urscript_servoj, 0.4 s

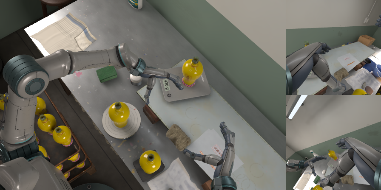R joints 156 68 39 111 -18 -32 43, 540 -119 495, -1 94 -35, 100 1 -1, 93, tips 15 -23 116, 21 117 111, 4 118 115, -13 118 112, -28 113 89. L joints 155 11 -2 100 -130 52 117, 581 102 352, -15 -69 -70, -98 21 0, 93, tips 14 22 116, 21 -116 111, 4 -118 115, -13 -117 112, -29 -113 89. Torso joints 833. Camera 243 -202 1304, 26 34 -90, 80 -59 1
servoj([2.7192, 1.1798, 0.6764, 1.9349, -0.3059, -0.5519, 0.7501]) # right
rq_move(0) # right
set_thumb([0.015, -0.023, 0.116]) # right
set_index([0.021, 0.117, 0.111]) # right
set_middle([0.004, 0.118, 0.115]) # right
set_ring([-0.013, 0.118, 0.112]) # right
set_little([-0.028, 0.113, 0.089]) # right
servoj([2.6969, 0.1850, -0.0311, 1.7449, -2.2669, 0.9117, 2.0454]) # left
rq_move(0) # left
set_thumb([0.014, 0.022, 0.116]) # left
set_index([0.021, -0.116, 0.111]) # left
set_middle([0.004, -0.118, 0.115]) # left
set_ring([-0.013, -0.117, 0.112]) # left
set_little([-0.029, -0.113, 0.089]) # left
set_torso([0.833])

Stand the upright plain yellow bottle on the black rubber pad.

halt
